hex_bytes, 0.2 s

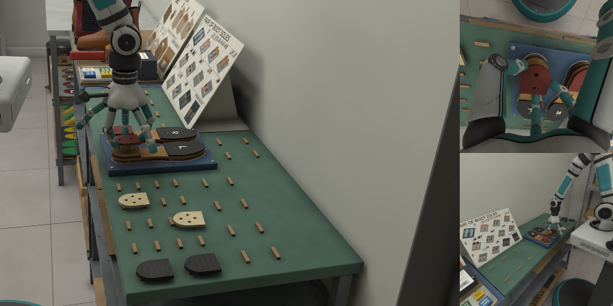R -219 564 1256, -1 100 1, 46 0 89, 57, tips 0 -36 146, 112 -36 129, 18 26 147, -25 33 146, -112 -37 129. Base. Camera 641, 3 42 91, 100 -8 0

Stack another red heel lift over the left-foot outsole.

7FA80383B7E882881DBC3800800800800800800800800800800800800800800800800800800
